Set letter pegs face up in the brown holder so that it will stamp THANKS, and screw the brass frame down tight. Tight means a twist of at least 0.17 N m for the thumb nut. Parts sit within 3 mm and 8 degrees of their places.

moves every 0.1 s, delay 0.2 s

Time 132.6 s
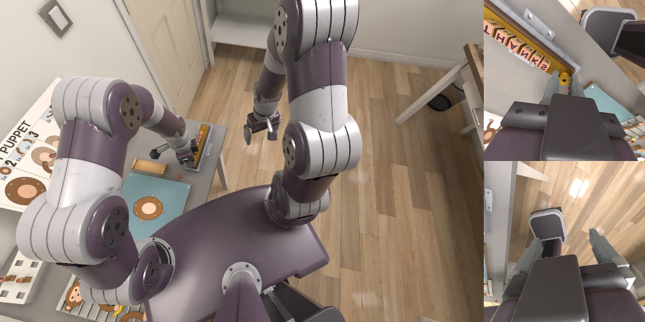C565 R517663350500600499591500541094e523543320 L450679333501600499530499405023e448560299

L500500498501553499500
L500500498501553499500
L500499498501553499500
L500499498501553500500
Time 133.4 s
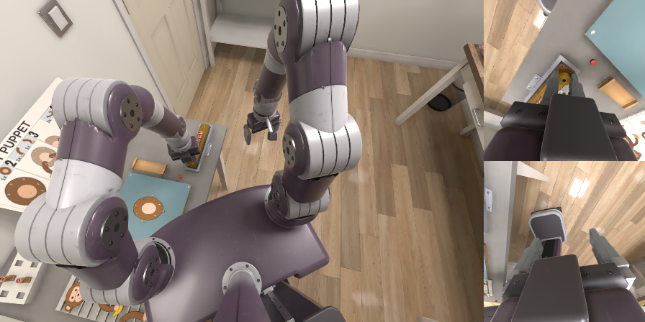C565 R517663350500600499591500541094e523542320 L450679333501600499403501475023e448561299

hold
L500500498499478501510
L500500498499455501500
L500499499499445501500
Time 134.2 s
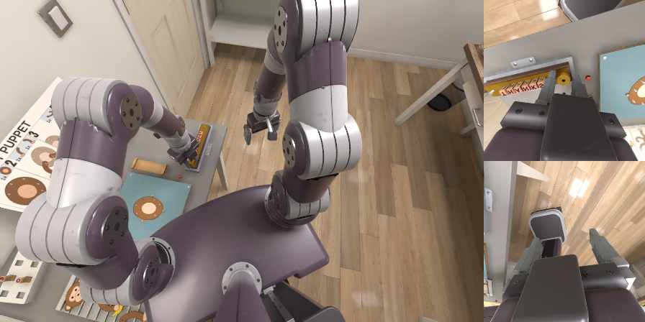C565 R517663350500600499591500541094e523543320 L450679333502600499450500413033e447561299

L500500499499445501500
L500500499499445501500
L500499498499445501500
L499499498499445500500
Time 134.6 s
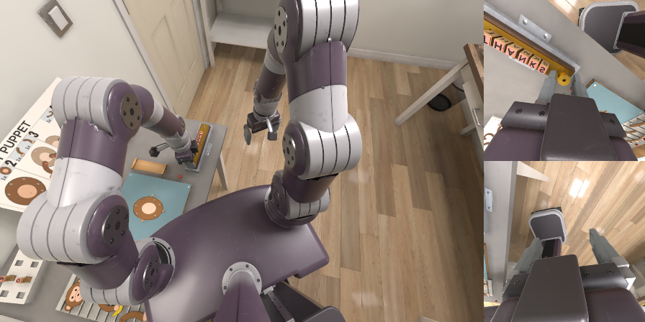C565 R517663350500600499591500541094e523543320 L450680333502600499530498405033e448561299

L499500499499445500500
L500500499499445501500
L500499499499445501500
L500499499499445501500
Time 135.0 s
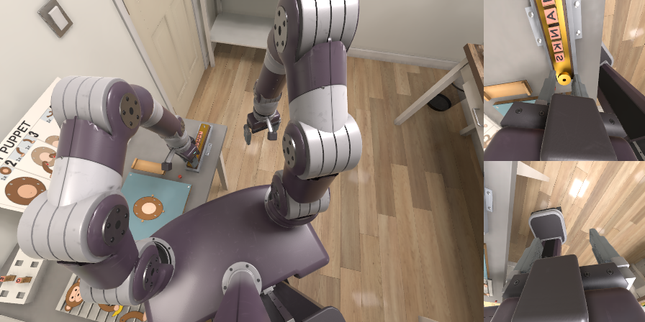C565 R517663350500600499591500541094e523543320 L450680332502600499590498457033e447561300

L500500499499445501500
L500500499500445500500
L500499499500445500500
L500499499499445501500
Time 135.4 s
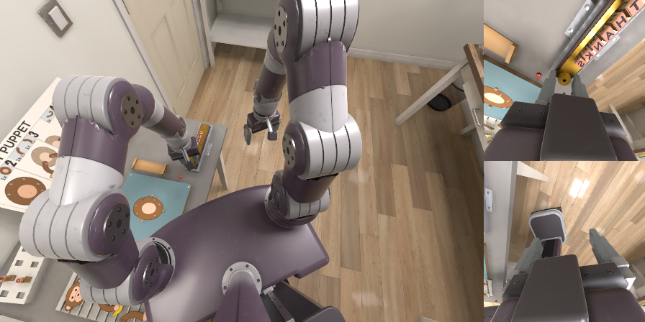C565 R517663350500600499591500541094e523543320 L450680332501600499593499536033e448561300

L500500499499445501500
L500499499499445500500
L499499499499445500500
L499500499499445501500
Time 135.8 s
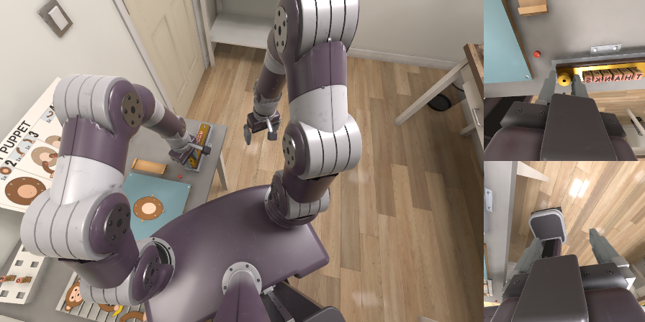C565 R517663350500600499591500541094e523543320 L450680333501600499546500589033e448560300

L500500499499445501500
L500499498500445501500
L500499498500445501500
L500500499499445501500
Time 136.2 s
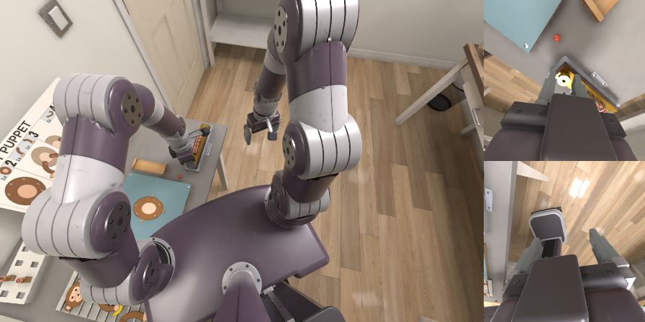C565 R517663350500600499591500541094e523543320 L450680333502600499457502590033e448561301

L500500499499448501500
L500499499500468500500
L500499499500489500500
hold
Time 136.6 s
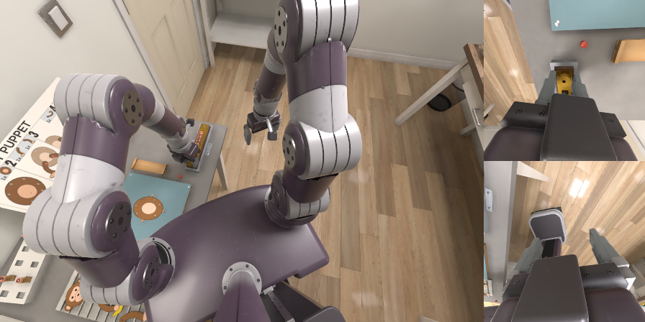C565 R517663350500600499591500541094e523543320 L450680332501600499406502535033e448561301

L500499499500500500467
hold
hold
hold
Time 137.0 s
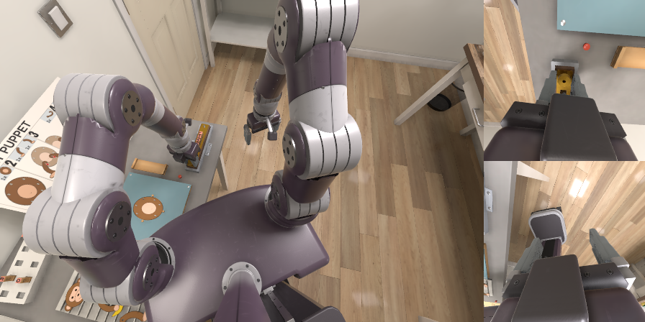C565 R517663350500600499591500541094e523543320 L450680332502600499405502531024e448560301

L500499499501504500500
L500499499501523500500
L500499499501543499500
L500499499501553499500
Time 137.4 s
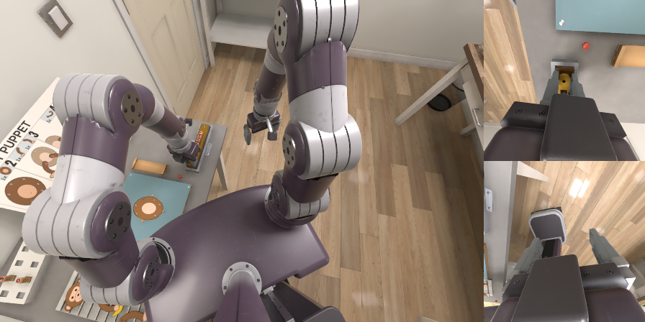C565 R517663350500600499591500541094e523543320 L450680332501600499407502537023e448560301

L500500499501555499500
L500500499501555499500
L500500499501555499500
L500500499501555499500
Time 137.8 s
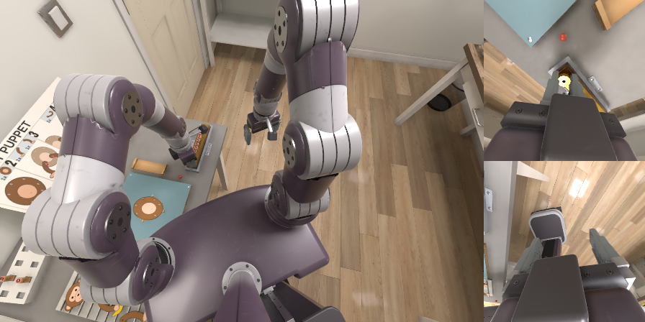C565 R517663350500600499591500541094e523543320 L450680333501600499451501587023e448560301

L500500499501555499500
L500500498501555499500
L500500498501555499500
L500500498501555499500
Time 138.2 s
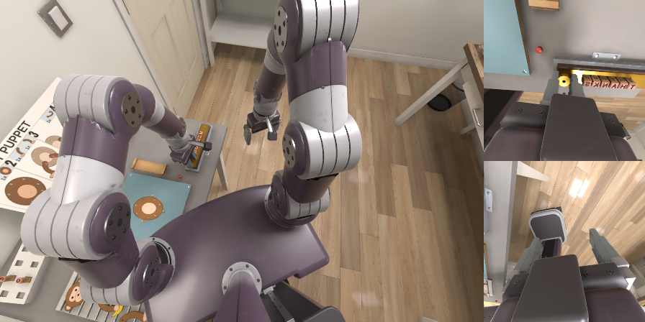C565 R517663350500600499591500541094e523543320 L450680333501600499530501595023e448561300

L500500498501552499500
L500499498501540499500
L499499498501526499500
L499499498500519499500
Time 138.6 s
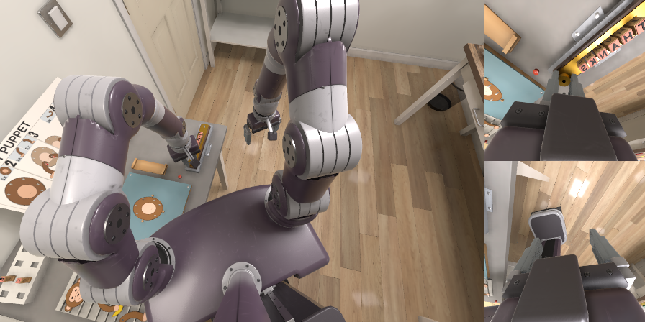C565 R517663350500600499591500541094e523542320 L450680333501600499593499538023e448561300

L500500498500518500500
L500500498500519500500
L499500498500521499500
L499500497500533499500
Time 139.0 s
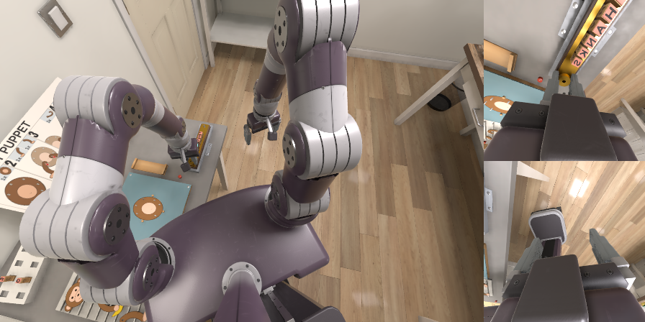C565 R517663350500600499591500541094e523542320 L450680333501600499600499508023e448561300

L499500497501547499500
L499500497501553499500
L499500497501554499500
L499500497501555500500
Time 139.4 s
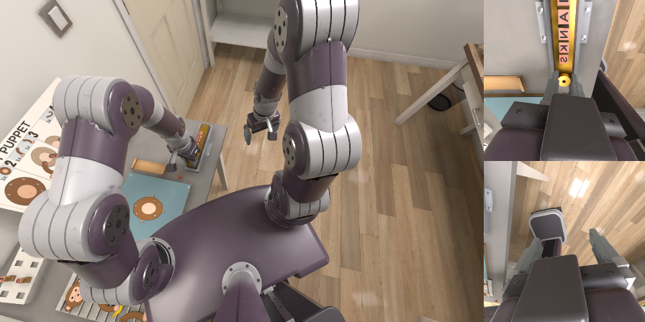C565 R517663350500600499591500541094e523543320 L450680333502600499589498454023e447561300

L499500498501556500500
L499500498501555499500
L499500498501555499500
L499500498501555500500
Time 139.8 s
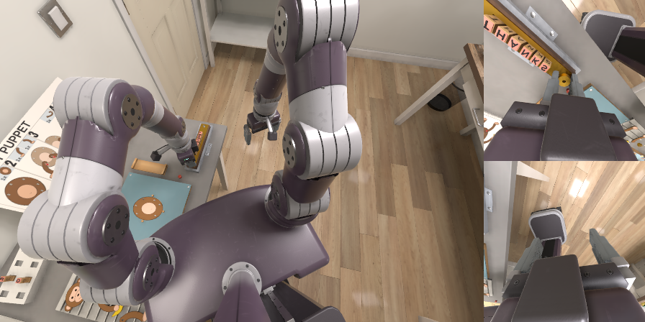C565 R517663350500600499591500541094e523543320 L450680333502600499526499404023e447561300

L499500498501555500500
L499500498501555499500
L499500499500555499500
L499500499501555500500
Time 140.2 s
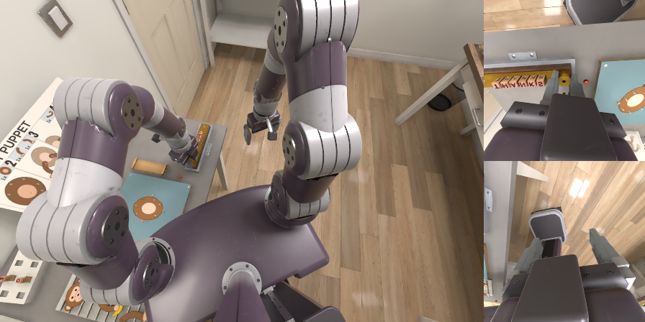C565 R516663350500600499591500541094e523543320 L450680333502600499448500415023e448561299

L499500499501551500500
L500500499501532499500
L500500499500512499500
hold
